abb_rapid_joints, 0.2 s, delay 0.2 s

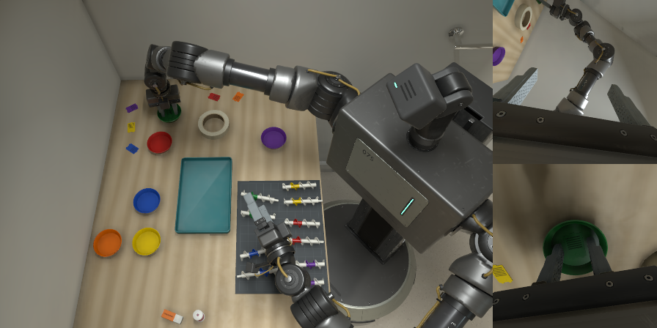R joints 109 45 129 72 42 27 84, 342 -752 16, 0 0 -100, -88 48 0, 37. L joints 65 15 -72 110 -23 10 -2, 392 -170 280, -25 -97 0, 28 -8 96, 110. Torso joints 684. Base. Camera 625 158 1251, -26 -40 -88, -78 62 -5
T_ROB_R: MoveAbsJ [109.1,44.9,128.8,72.3,41.6,27.1,83.8], vmax, fine, tool0;
T_ROB_R: g_MoveTo 36.8;
T_ROB_L: MoveAbsJ [65.5,15.0,-71.5,109.7,-22.7,10.3,-1.8], vmax, fine, tool0;
T_ROB_L: g_MoveTo 109.6;
Set_torso [684.3];
Set_base [0.0,0.0,0.0];

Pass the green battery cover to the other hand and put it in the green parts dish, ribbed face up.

T_ROB_R: MoveAbsJ [111.8,43.8,126.3,74.1,42.3,27.6,83.5], vmax, fine, tool0;
T_ROB_R: g_MoveTo 37.0;
T_ROB_L: MoveAbsJ [65.5,15.1,-71.5,109.8,-22.7,10.3,-1.8], vmax, fine, tool0;
